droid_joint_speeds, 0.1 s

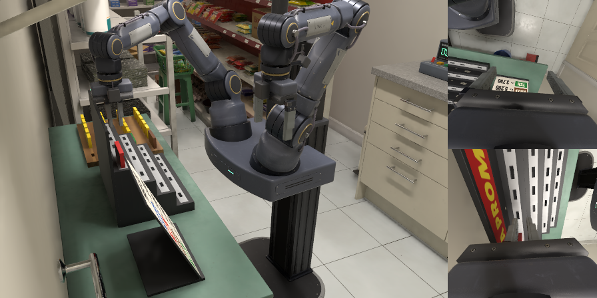R joints -24 41 8 67 -22 84 -49, 519 -28 252, 0 0 -100, -99 11 0, 18. L joints 22 -22 5 105 -17 91 -18, 241 361 331, 0 0 -100, 0 100 0, 110. Torso joints 510. Base. Camera 788 1098 724, -44 -78 -45, -87 49 0

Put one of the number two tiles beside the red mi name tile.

[0.37, -0.48, -0.04, 0.56, 0.00, -0.18, -0.32, 0.84, 0.00, 0.00, 0.00, 0.00, 0.00, 0.00, 0.00, 0.00, 0.000, 0.000, 0.000, 0.00]
